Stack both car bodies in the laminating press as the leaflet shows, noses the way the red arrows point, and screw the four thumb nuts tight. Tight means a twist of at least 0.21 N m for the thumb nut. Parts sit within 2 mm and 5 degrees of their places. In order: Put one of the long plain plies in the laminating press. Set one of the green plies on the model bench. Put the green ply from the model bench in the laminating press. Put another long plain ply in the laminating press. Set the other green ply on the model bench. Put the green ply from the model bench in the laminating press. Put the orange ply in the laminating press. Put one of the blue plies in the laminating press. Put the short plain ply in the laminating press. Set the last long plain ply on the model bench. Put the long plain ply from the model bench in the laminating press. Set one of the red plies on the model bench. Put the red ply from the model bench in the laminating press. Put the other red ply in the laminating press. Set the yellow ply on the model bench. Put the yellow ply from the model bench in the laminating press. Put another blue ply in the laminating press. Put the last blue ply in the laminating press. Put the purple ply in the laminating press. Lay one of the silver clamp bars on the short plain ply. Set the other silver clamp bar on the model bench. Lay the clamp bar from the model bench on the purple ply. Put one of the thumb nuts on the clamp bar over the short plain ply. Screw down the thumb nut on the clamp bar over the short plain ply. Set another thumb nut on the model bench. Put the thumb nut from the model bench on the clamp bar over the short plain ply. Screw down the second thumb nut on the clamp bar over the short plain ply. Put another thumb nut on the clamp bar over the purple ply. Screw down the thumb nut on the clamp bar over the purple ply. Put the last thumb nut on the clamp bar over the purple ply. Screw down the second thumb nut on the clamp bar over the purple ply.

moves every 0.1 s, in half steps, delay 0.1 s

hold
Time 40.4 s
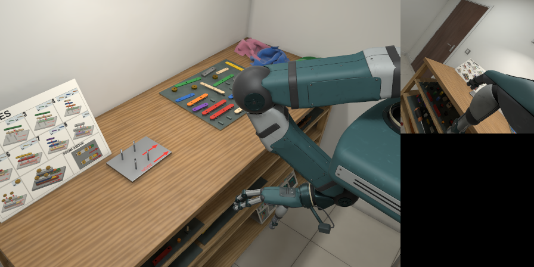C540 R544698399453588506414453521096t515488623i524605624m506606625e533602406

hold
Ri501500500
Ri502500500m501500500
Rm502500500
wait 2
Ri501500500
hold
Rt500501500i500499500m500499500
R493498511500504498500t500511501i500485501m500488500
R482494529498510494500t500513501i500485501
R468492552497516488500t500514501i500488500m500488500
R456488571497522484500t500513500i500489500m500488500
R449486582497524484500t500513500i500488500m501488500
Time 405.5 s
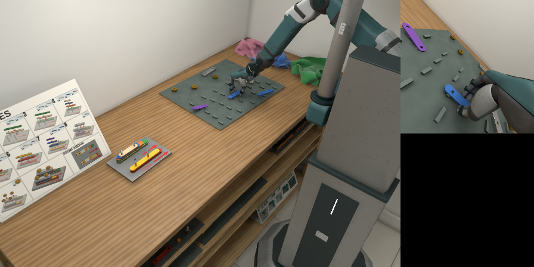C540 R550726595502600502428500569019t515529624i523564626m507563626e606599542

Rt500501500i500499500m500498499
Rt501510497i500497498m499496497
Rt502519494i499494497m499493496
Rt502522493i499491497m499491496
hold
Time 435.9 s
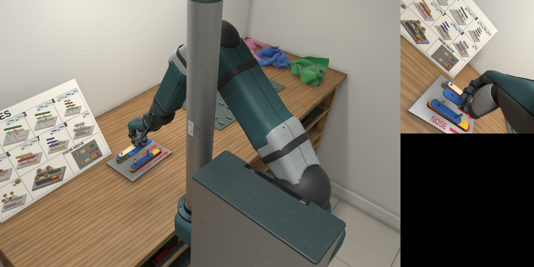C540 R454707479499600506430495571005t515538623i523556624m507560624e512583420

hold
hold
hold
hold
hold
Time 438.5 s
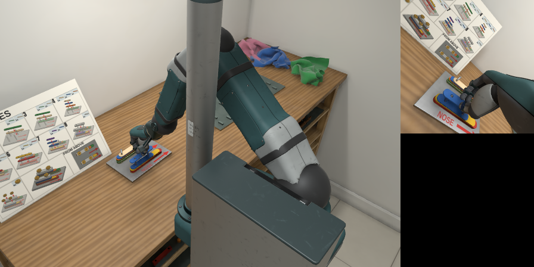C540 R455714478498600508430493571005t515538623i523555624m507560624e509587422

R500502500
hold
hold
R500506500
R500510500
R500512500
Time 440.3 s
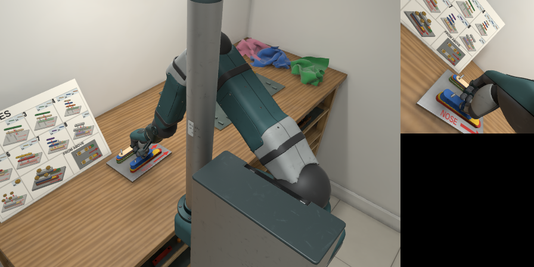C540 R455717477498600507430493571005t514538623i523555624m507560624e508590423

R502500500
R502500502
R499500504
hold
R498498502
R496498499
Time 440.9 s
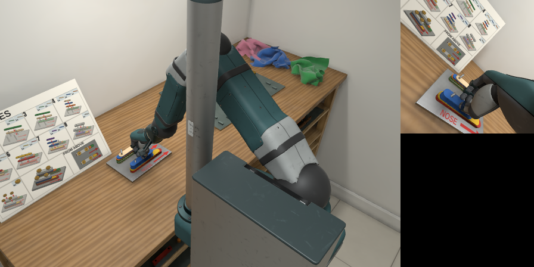C540 R455717478498600507430493571005t515538623i523555624m507559624e508590423

hold
R498500498i499495498
hold
hold
R500500500
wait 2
R500510500
R500518500
R500516500
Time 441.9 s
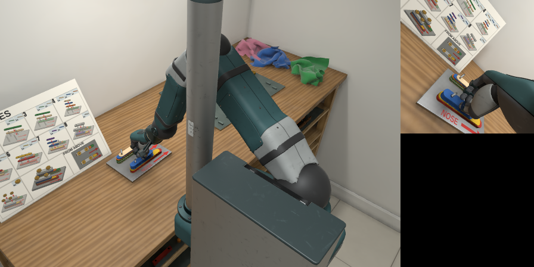C540 R455719478498600508430493571005t514538623i523555624m507559624e508591424

R500508500
hold
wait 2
Rt502508497i500499499m499497498
Rt501497500i500507501m499504500
Rt501489502i501512502m500508501
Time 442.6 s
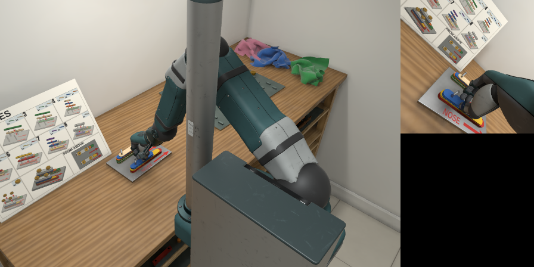C540 R455720478498600508430493571005t514538623i523556624m507560624e507592424

Rt501487502i501512502m500509502
Rm500505501
hold
Rt500499500
hold
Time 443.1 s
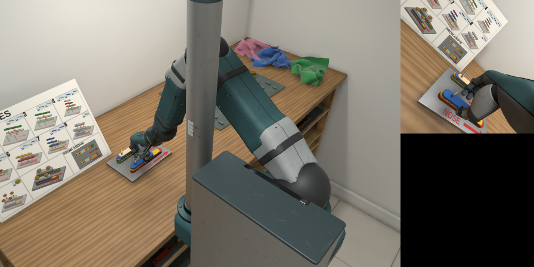C540 R455720478498600508430493571028t515525625i524568626m506568625e507592424

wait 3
R500496500
R500480498
R498458500
R482444501498502502500
R461442506493504503500
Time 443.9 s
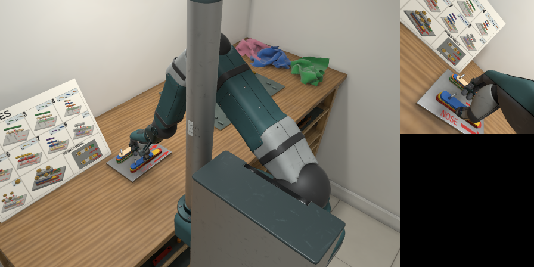C540 R455715478498600508430493571028t515525624i524568626m506568625e509587422

R432464509489506504500
R411490512487508506500
R405504513485510508500
R409504511487510508500
R426502508489508506500
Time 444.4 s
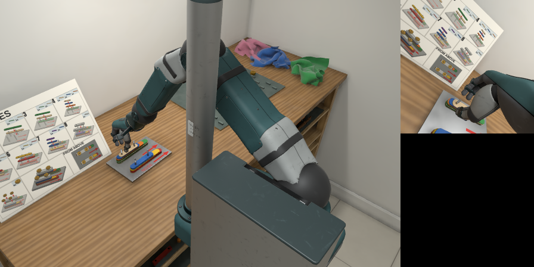C540 R435709481493600497435498576028t515525624i524568626m506568625e502594421

R444500505493506505500
R469500503495504503500
hold
hold
hold
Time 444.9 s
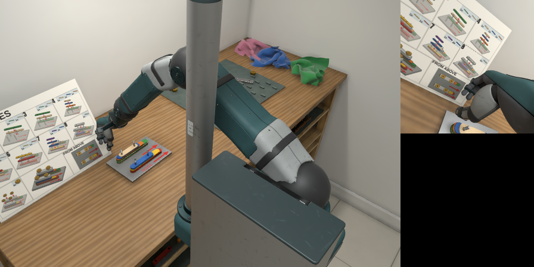C540 R425709482490599492439500579028t515525624i524568626m506568625e499599421

B502500500
R500500500 B508500500
B516500500
B525500501
B534500501
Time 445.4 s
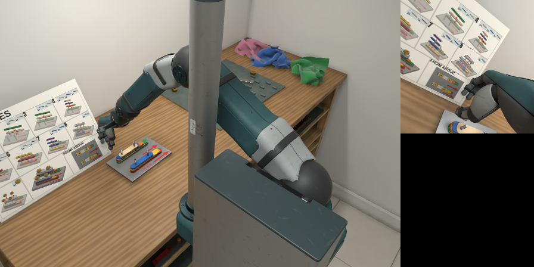C540 R427709484490599492438500579028t515525624i524568626m506568625e501599424

B542500501
B549500501
B555500502
B561500502
B566500502
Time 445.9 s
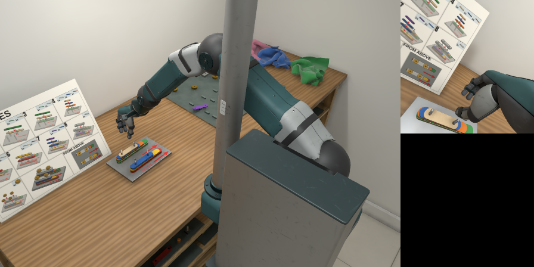C540 R444709503490599492438500579028t515525624i524568626m506568625e521599445

B570500502
B572500502
B573500502
B573500502
B572500502
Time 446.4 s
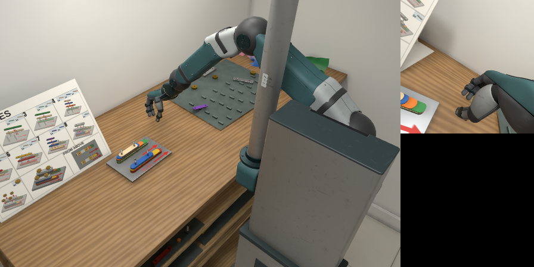C540 R465709527490599492438500578028t515525624i524568626m506568625e540599467

B569500502
B566500502
B562500502
B557500502
B550500501
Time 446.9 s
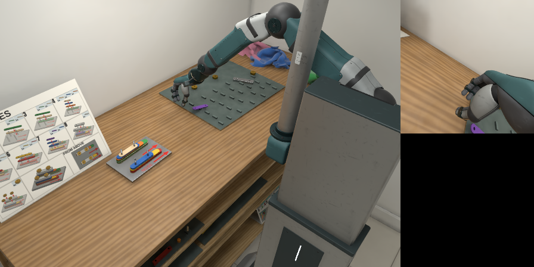C540 R490709555490599492437500578028t515525624i524568626m506568625e568599498

B543500501
B536500501
B528500501
B519500501
B509500500
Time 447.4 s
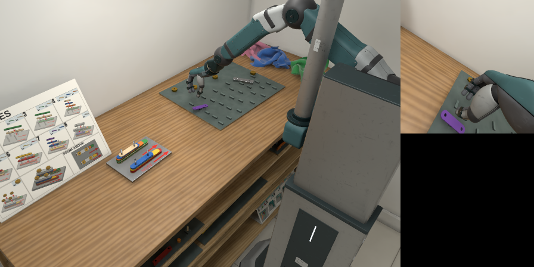C540 R502709568490599492437500578028t515525624i524568626m506568625e578599509

hold
hold
hold
hold
hold
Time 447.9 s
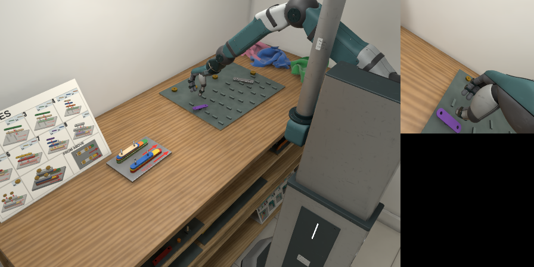C540 R503709570490599492437500577028t515525624i524568626m506568625e579599511

hold
R510520492
R519542485500498500500
R524558482500498498500
R519560485
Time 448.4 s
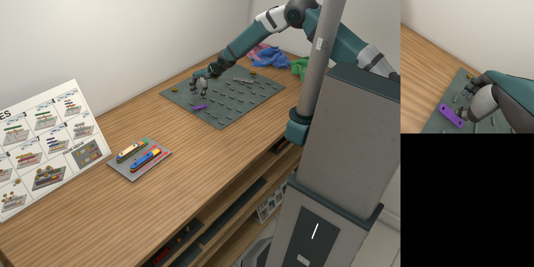C540 R506715568490599492436500577028t515525624i524568626m506568625e578601512

R512554490
R505540497
R500522498
hold
hold
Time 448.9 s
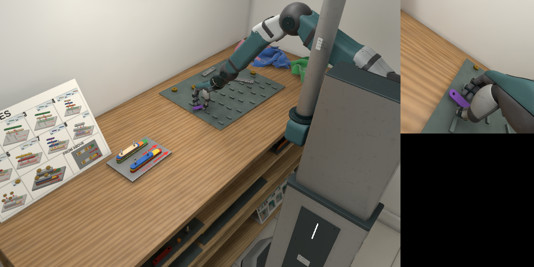C540 R508726566491599492436500577028t515525624i524568626m506568625e577606513

hold
Rt500506500i500494500m500495500
hold
Rt500505500i500494500m500495500
Rt500505500i500499500m500495500
Rt499500500m500494500
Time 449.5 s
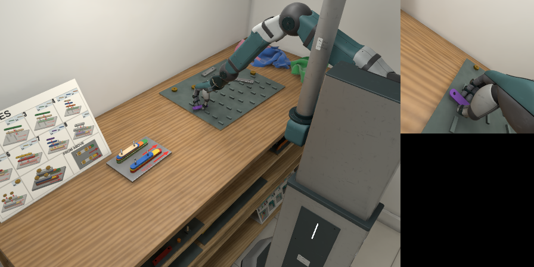C540 R508725566491599492436500577018t516530625i524563626m506563626e577606513

Rt500505499i499495499m500498499
Rt501513496i498491498m500495497
Rt502521492i498488496m499493495
Rt502521492m499491496
Rt502518494
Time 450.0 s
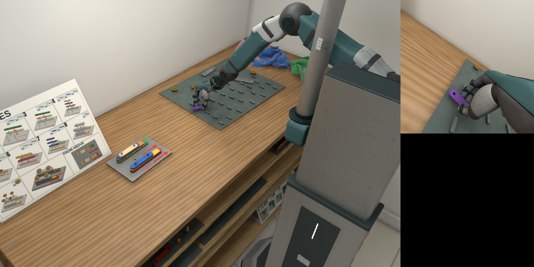C540 R508725566490599492436500577007t516537623i523558625m506559624e577606513

Rt501512496i499495499m500493498
Rt502513495
Rt502514495i499495498m500493497
R502502498
R502492498
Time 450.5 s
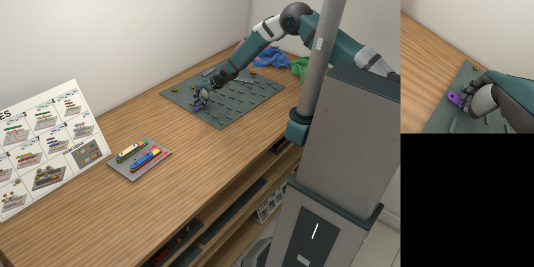C540 R508725566490599492436500577005t515537623i523555624m507559624e577605513

R502468498
R506438501502498500500
R528430505505496497500
R563444512509494494500
R591464515514494492500
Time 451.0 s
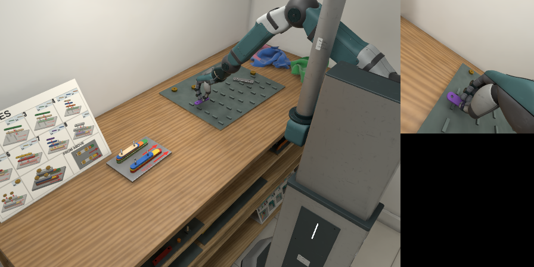C540 R512713567492600494435499576004t515538623i523555624m507560624e583594511

R601474517514492492500
R591480515514494490500
R571484511510494492500
R547490509507496493500
R523496506
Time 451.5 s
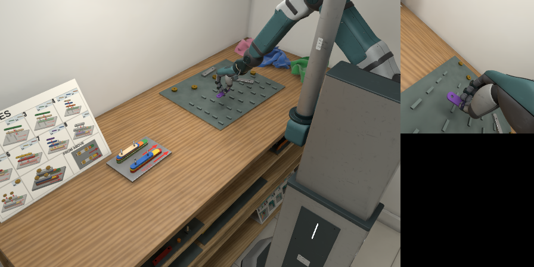C540 R534707570499600505430495572005t515538623i523555624m507560624e592584511

hold
hold
hold
B498500500
B492500500
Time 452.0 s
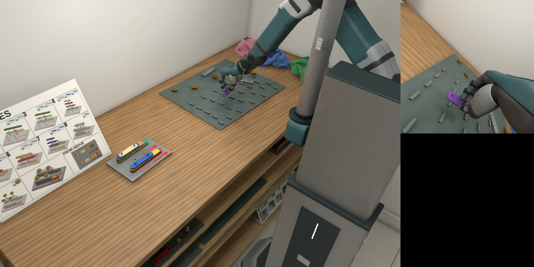C540 R536707571500600506430496571005t515538623i523555624m507560625e592584511

B482500500
B472500500
B463500500
B456500500
B448500500
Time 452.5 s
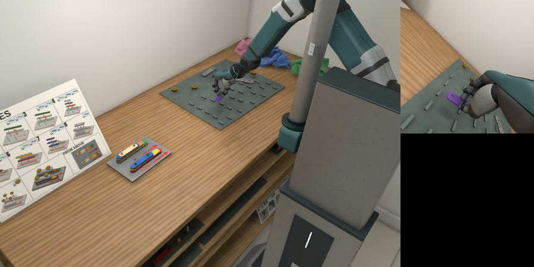C540 R525707559500600506430496571005t515538623i523555624m507560625e582584499

B441500500
B436500500
B433500500
B430500500
B428500500
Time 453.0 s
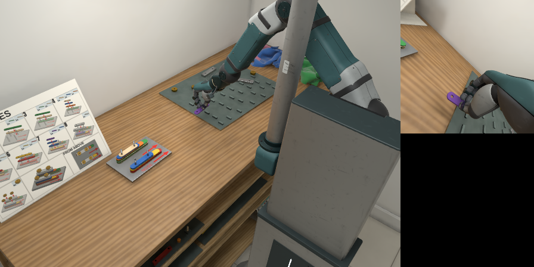C540 R506707536500600506430496571005t515538623i523555624m507560625e565584480

B428500500
B430500500
B432500500
B436500500
B442500500
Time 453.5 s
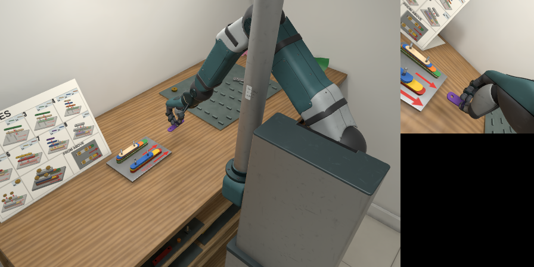C540 R479707506500600506430496571005t515538623i523555624m507560625e536584447

B448500500
B455500500
B464500500
B473500500
B482500500
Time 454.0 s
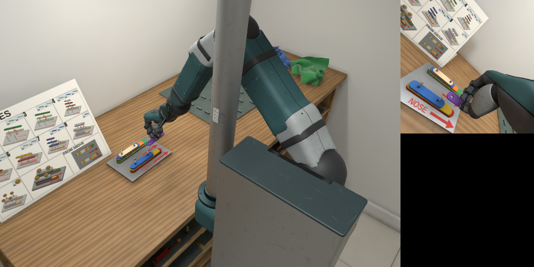C540 R466707490500600506430496571005t515538623i523555624m507560625e524584432

B491500500
hold
hold
hold
hold
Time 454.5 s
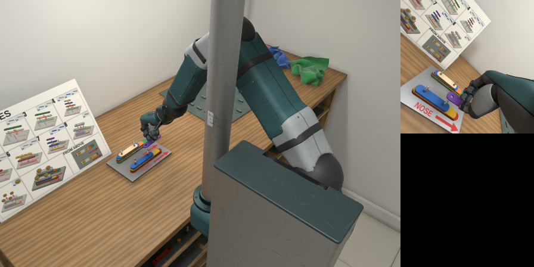C540 R464707488500600506430496571005t515538623i523555624m507560625e520584429

hold
hold
R492500488498500502500
R480498476497500504500
R472498466495500503500
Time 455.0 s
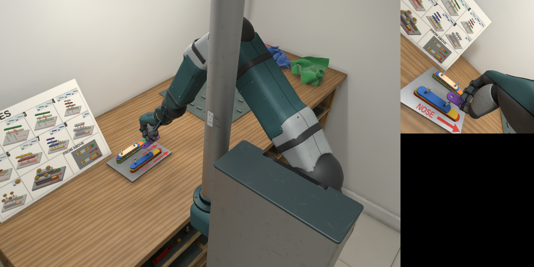C540 R462707486499600505430496571005t515538623i523555624m507560625e520584428

R470498464495500505500
R470498464495500505500
R475498471495500503500
R485498481
hold
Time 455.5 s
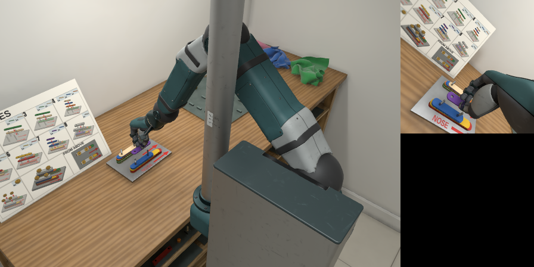C540 R455707478496600501430496571005t515538623i523555624m507560625e517583424

hold
hold
B496500500
B486500500
B476500500
B475500500
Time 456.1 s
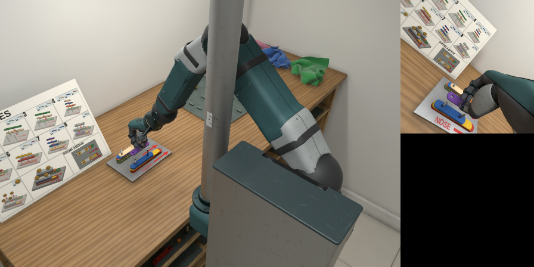C540 R453707476495600501430496571005t515538623i523555624m507560625e513583420

B485500500
hold
hold
hold
hold
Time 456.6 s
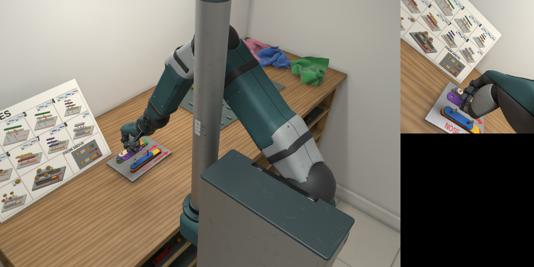C540 R449707472496600501430496571005t515538623i523555624m507560625e511583418

hold
hold
hold
hold
R510504510500502500500
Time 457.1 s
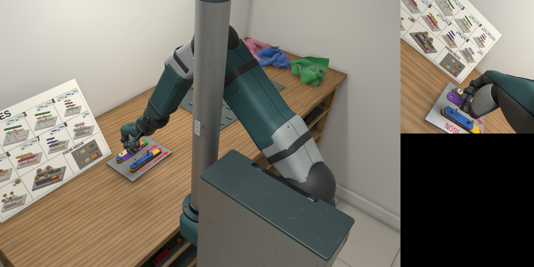C540 R449707471496600501430496571005t515538623i523555624m507560625e511583418

R522510522500506500500
R527514528498508500500
R525516527498508500500
R521518520500506500500
R512520512
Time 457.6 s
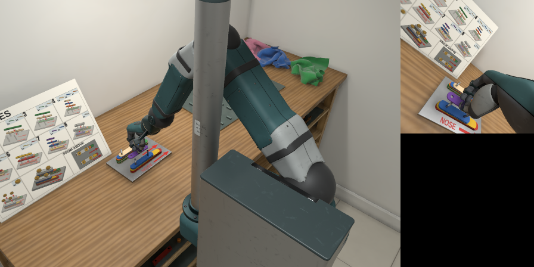C540 R454709476496600500434497575005t515538623i523555624m507560625e512585421

R505514505
hold
R502500500
hold
hold
R502502500504500503500
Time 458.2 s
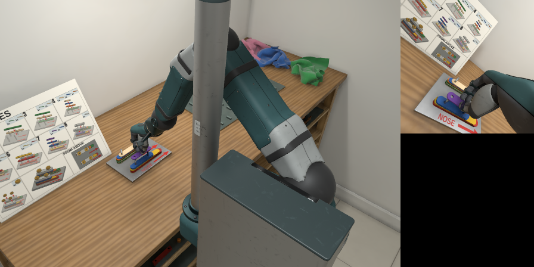C540 R455712478496600501435497576005t515538623i523555624m507560625e512587422

R502502498507498503500
R502506498506498503500
R500506500
R498506500
hold
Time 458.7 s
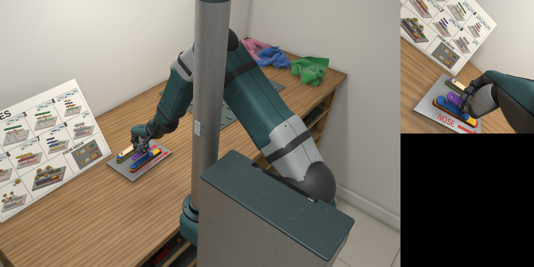C540 R455713478494600504434493575005t515538623i523555624m507560625e512587423

R500506500
R502504498
R502502500t502514495i499494498
R500504502
Rt502512495
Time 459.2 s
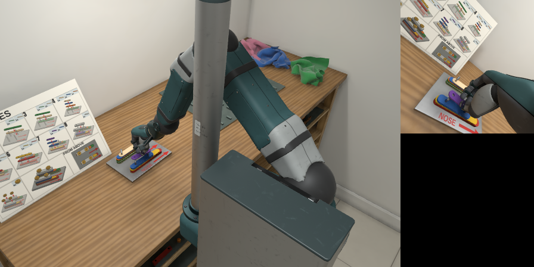C540 R456714477494600504434493575000t515540622i523558625m506553621e511588423

R498506502
hold
hold
hold
hold
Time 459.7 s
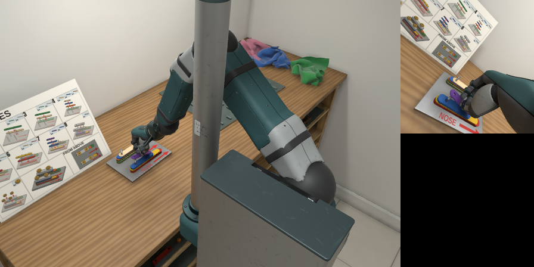C540 R456714477494600504434493575000t515541622i523558625m506553621e511588423

R500500500
R500500498
hold
R501500496
hold
R501500496
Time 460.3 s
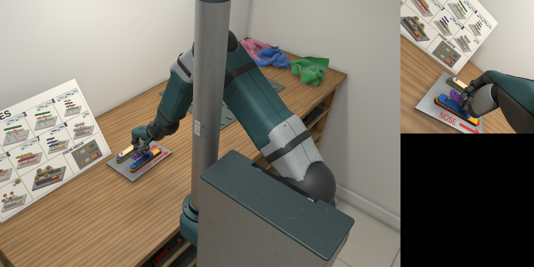C540 R456714477494600504434493575000t515542622i523559625m506553621e511588423

hold
hold
hold
hold
R498500498
hold
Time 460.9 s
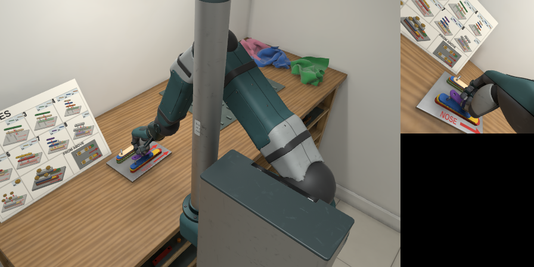C540 R456714477494600504434493575000t515542621i523559625m506553621e511588423

hold
R499500496
hold
R499498496
R497498495
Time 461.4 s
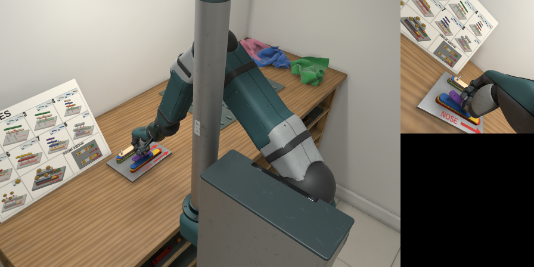C540 R456715476494600504434493575000t514542621i523559625m506553621e511588423

R497500495500498500500
hold
R499500496
hold
R500502498
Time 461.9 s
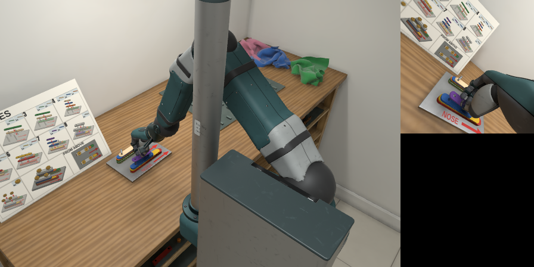C540 R456715476494600504433493574000t514542621i523559625m506553621e511588423

hold
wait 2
R500500500
R500504502
R500506502
R500506500
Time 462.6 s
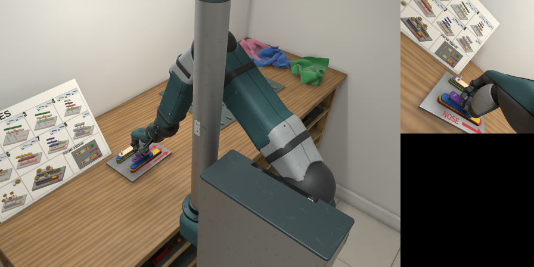C540 R456715476494600504433493574000t515542621i523559625m506553621e511589423

R500506500
R500508500
R500508500
R500506500
R500506500
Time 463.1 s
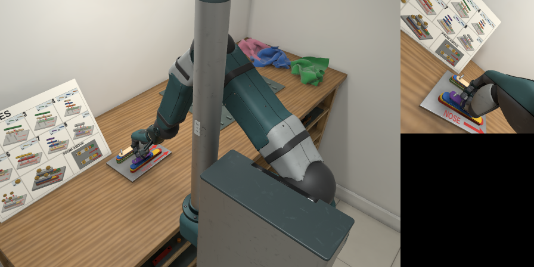C540 R456717476494600504433493574000t515542621i523559625m506553621e510590424

R500506500
R500506500
R500504500
R500504500
hold
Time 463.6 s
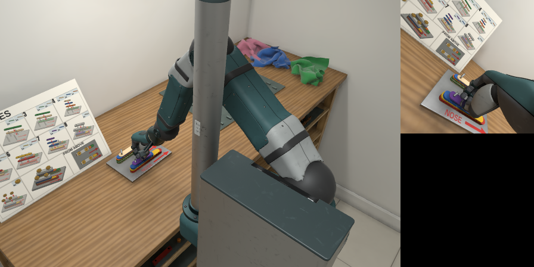C540 R456719476494600504433493574000t515542621i523559625m506553621e510591424

hold
hold
Rt502507497i499493497m500501500
Rt501496500i500500499m500508502
Rt500484503i501509500m500515504
Rt500481503i501512501m500516503
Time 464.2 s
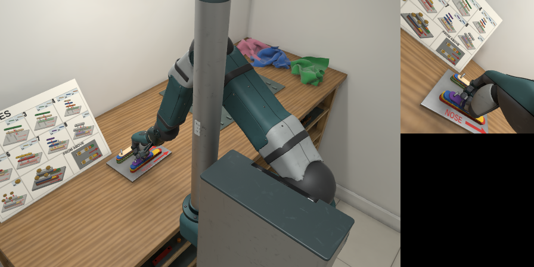C540 R456719476494600504433493574003t516540621i523559624m506558623e510591424

Rt499484502
Ri500505500
Rt500497500
hold
hold
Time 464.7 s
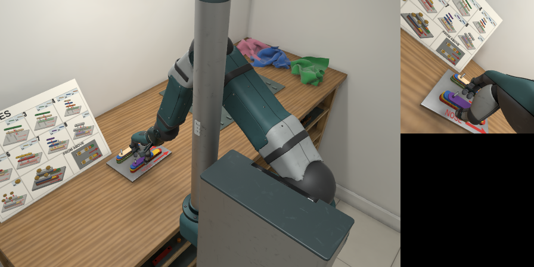C540 R456719476494600504433493574034t515522624i524571625m506571625e510591424

hold
R502488500
R502468500
R500452498
R500446498
R500458500
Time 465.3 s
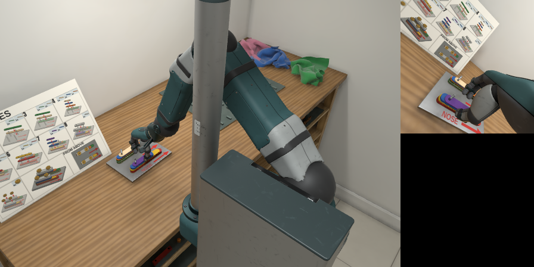C540 R456712476494600504433493574034t515522624i524571625m506571625e512585421

hold
R500496500
hold
hold
R500500522500504500500
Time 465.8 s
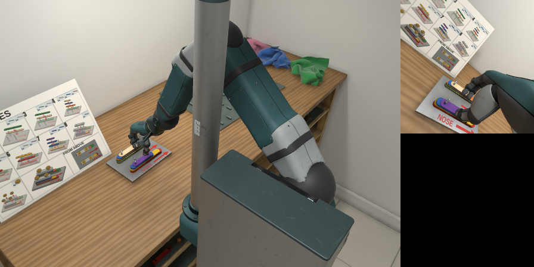C540 R456708476494600504433493574034t515522624i524571625m506571625e513583420

R499500547500506500500
R497502569500508500500
R497502583500510500500
R497500595500510498500
R499500604500510498500
